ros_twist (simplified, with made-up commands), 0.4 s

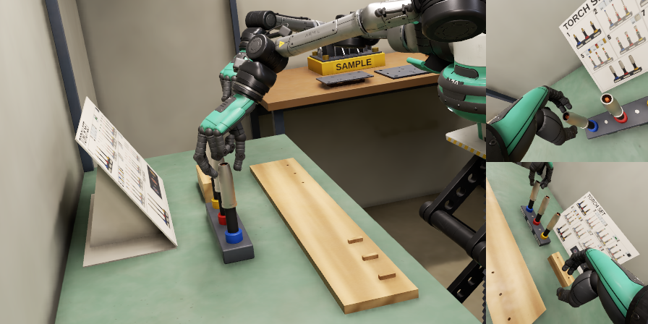R 529 -288 182, -1 0 -100, 86 52 -1, 34, tips 15 22 124, 24 72 126, 6 71 125, -10 41 66, -22 39 59. L 648 91 166, 1 3 -100, -98 -17 -2, 34, tips 15 -22 124, 23 -71 126, 6 -72 125, -10 -40 62, -22 -40 56. Base. Camera 774 1106 519, -15 -93 -32, -97 20 -12

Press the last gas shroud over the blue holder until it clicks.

right_twist: {linear: {x: 0.000, y: 0.000, z: 0.000}, angular: {x: 0.00, y: 0.00, z: 0.00}}
right_gripper: {position: 0.034}
right_thumb: {thumb_x: 0.000, thumb_y: 0.000, thumb_z: 0.000}
right_index: {index_x: 0.000, index_y: 0.000, index_z: 0.000}
right_middle: {middle_x: 0.000, middle_y: 0.000, middle_z: 0.000}
right_ring: {ring_x: 0.000, ring_y: 0.000, ring_z: 0.000}
right_little: {little_x: 0.000, little_y: 0.000, little_z: 0.000}
left_twist: {linear: {x: -0.053, y: 0.037, z: 0.116}, angular: {x: 0.00, y: 0.00, z: 0.00}}
left_gripper: {position: 0.034}
left_thumb: {thumb_x: 0.000, thumb_y: 0.000, thumb_z: 0.000}
left_index: {index_x: 0.000, index_y: 0.000, index_z: 0.000}
left_middle: {middle_x: 0.000, middle_y: 0.000, middle_z: 0.000}
left_ring: {ring_x: 0.000, ring_y: -0.003, ring_z: 0.004}
left_little: {little_x: 0.000, little_y: 0.001, little_z: 0.003}
cmd_vel: {linear: {x: 0.000, y: 0.000}, angular: {z: 0.000}}
